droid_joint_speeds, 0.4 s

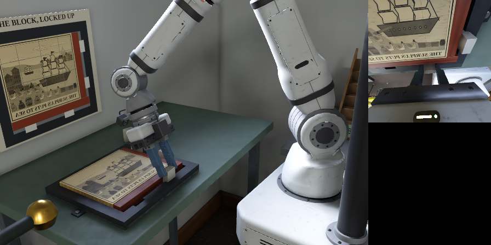R joints -36 18 120 14 64 23, 318 251 46, -42 -4 -91, 9 -100 0, 31. Torso joints 359. Base. Camera -201 803 461, 60 -71 -37, -78 -63 -4

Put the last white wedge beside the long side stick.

[0.00, -0.02, -0.01, 0.00, 0.03, 0.01, 0.60, 0.000, 0.000, 0.000, 0.000]
